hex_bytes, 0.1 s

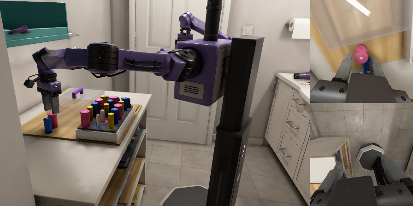R 196 204 1519, 0 100 0, 100 0 1, 94. L -421 372 899, 0 100 0, 83 0 -56, 45. Camera 1266, 1 34 94, 100 -4 0

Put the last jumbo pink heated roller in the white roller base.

8008008008008008000007FF80386F800800800866
